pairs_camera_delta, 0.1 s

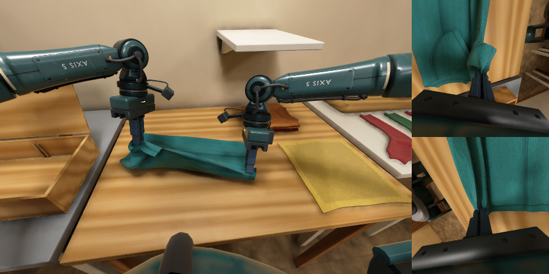R 120 85 437, -5 95 31, 11 -30 95, 3. L -187 7 436, -8 92 39, -24 36 -90, 3. Base. Head -8 40. Camera 1186, 0 -76 -64

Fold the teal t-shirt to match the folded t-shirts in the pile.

R: position x=+1 y=-1 z=+7 rotation rx=-2.8 ry=+0.0 rz=-0.1 grip=+2 | L: position x=+2 y=-3 z=+21 rotation rx=-2.0 ry=+3.5 rz=+4.0 grip=+2 | base forward=+0 left=+0 turn_left=+0.0 | head pan=+0.1 tilt=+0.1
